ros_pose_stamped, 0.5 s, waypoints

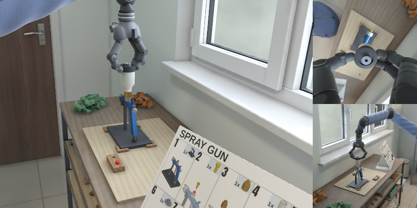R 758 -29 298, 3 2 -100, 98 20 4, 51, tips 0 -37 165, 15 37 166, -15 37 166. Camera 152 -1059 603, 55 76 -35, 82 -58 3
pose: {position: {x: 0.7576, y: -0.0288, z: 0.2979}, orientation: {x: 0.632, y: 0.775, z: 0.018, w: 0.007}}
gripper: {position: 0.0508}
thumb: {thumb_x: 0.0000, thumb_y: -0.0365, thumb_z: 0.1646}
index: {index_x: 0.0152, index_y: 0.0367, index_z: 0.1658}
middle: {middle_x: -0.0152, middle_y: 0.0368, middle_z: 0.1658}

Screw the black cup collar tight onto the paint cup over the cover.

pose: {position: {x: 0.7572, y: -0.0283, z: 0.2990}, orientation: {x: 0.651, y: 0.759, z: 0.018, w: 0.007}}
gripper: {position: 0.0561}
thumb: {thumb_x: 0.0000, thumb_y: -0.0385, thumb_z: 0.1699}
index: {index_x: 0.0152, index_y: 0.0402, index_z: 0.1721}
middle: {middle_x: -0.0152, middle_y: 0.0403, middle_z: 0.1720}
